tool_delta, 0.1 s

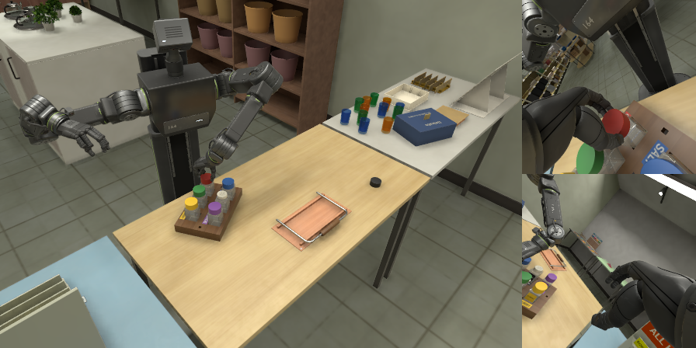R -470 617 893, 47 87 -18, 81 -50 -31, 55, tips 12 6 104, 20 73 105, 5 73 105, -8 34 55, -18 33 50. L -190 860 1082, 0 100 -1, 88 0 -48, 37, tips 12 -15 105, 20 -65 106, 5 -64 105, -9 -36 47, -18 -35 43. Base. Camera 970, 1 61 79, 100 -2 0

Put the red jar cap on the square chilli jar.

R500500500500500500499t500500500i500500500m500501500r500500499l500500500 L500500501501500515487t500501500i500499500m499500500r500500500l500500500
